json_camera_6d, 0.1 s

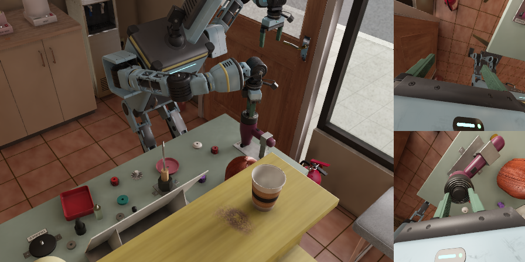R 231 -89 1531, -1 77 63, 10 63 -77, 41. L 357 -439 1726, -1 78 63, -77 39 -50, 110. Base. Camera 1900, 2 -78 -63
{"right": {"position": [0.231, -0.089, 1.531], "rotation": [0.995, -0.050, 0.082, 0.095, 0.632, -0.769], "gripper": 0.041}, "left": {"position": [0.357, -0.439, 1.726], "rotation": [0.639, 0.493, -0.591, -0.769, 0.394, -0.503], "gripper": 0.110}, "base": [0.000, 0.000, 0.000]}

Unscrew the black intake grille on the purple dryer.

{"right": {"position": [0.231, -0.088, 1.533], "rotation": [0.999, 0.043, -0.016, -0.040, 0.634, -0.772], "gripper": 0.041}, "left": {"position": [0.358, -0.439, 1.726], "rotation": [0.639, 0.493, -0.590, -0.769, 0.394, -0.504], "gripper": 0.110}, "base": [0.000, 0.000, 0.000]}
